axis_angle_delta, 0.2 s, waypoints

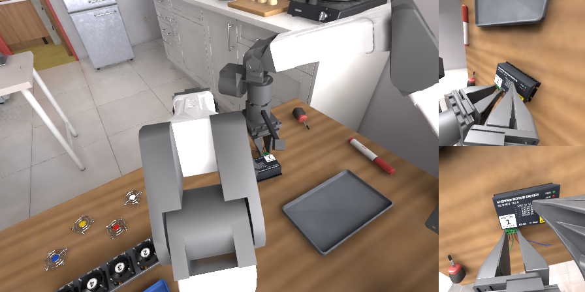R 440 -103 28, 3 -3 -100, 34 94 -1, 19. L 411 -43 43, -18 -65 -74, 19 72 -67, 0. Camera 151 237 470, 60 -41 -68, -62 -78 -8

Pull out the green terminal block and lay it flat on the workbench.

right position: 0.0 -0.3 0.0; rotation: -0.01 -0.11 -0.99 5.2; gripper: 0.9
left position: 0.0 0.0 0.1; rotation: 0.00 -0.86 -0.52 0.9
